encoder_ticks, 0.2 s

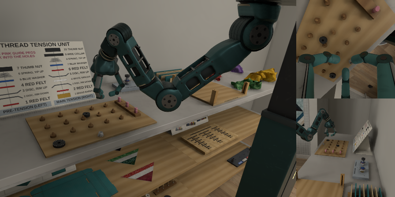R joints -55 40 106 -32 -113 -153, 393 358 125, 1 0 -100, -99 -12 -1, 29, tips 0 -23 137, 20 11 136, -20 12 137. Torso joints 613. Base. Camera -267 725 431, 69 -62 -37, -63 -77 9
1418,2505,3249,1688,767,309,29,0,-23,137,20,11,136,-20,12,137,613,0,0,2048

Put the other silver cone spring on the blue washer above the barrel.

1343,2507,3231,1682,768,328,30,0,-23,137,20,12,136,-20,11,137,613,0,0,2048
